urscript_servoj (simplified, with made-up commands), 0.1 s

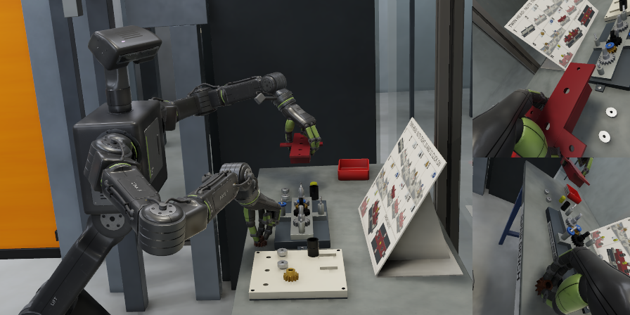R joints 68 57 -76 128 72 -57 11, 380 -108 26, 0 1 -100, 50 87 1, 11, tips 15 33 124, 24 60 124, 6 58 124, -10 43 56, -22 42 51. L joints 80 72 -66 104 91 -68 -1, 487 317 133, -1 0 -100, -84 54 1, 62, tips 14 -10 124, 24 -92 125, 7 -82 125, -10 -43 56, -22 -42 51. Torso joints 392. Base. Camera 525 -1689 703, -12 95 -28, 99 10 -7
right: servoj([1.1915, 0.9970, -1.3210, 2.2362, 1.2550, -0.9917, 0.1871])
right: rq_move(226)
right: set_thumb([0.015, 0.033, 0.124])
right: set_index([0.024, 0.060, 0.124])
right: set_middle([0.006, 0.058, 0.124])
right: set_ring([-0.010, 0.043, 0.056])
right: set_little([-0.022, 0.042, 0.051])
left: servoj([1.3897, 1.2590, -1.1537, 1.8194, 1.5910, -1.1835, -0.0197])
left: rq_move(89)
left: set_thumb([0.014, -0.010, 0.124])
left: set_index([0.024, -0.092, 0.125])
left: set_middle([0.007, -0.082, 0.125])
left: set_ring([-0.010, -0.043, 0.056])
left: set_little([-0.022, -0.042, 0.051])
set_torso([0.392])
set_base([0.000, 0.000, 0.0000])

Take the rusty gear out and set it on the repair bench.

right: servoj([1.1893, 0.9964, -1.3234, 2.2348, 1.2530, -0.9931, 0.1889])
right: rq_move(255)
right: set_thumb([0.016, 0.036, 0.123])
right: set_index([0.024, 0.059, 0.124])
right: set_middle([0.006, 0.057, 0.124])
right: set_ring([-0.011, 0.043, 0.056])
right: set_little([-0.021, 0.042, 0.051])
left: servoj([1.3921, 1.2573, -1.1526, 1.8177, 1.5915, -1.1868, -0.0195])
left: rq_move(130)
left: set_thumb([0.015, -0.046, 0.116])
left: set_index([0.026, -0.072, 0.125])
left: set_middle([0.005, -0.066, 0.121])
left: set_ring([-0.010, -0.043, 0.055])
left: set_little([-0.021, -0.041, 0.051])
set_base([0.000, 0.000, -0.0001])
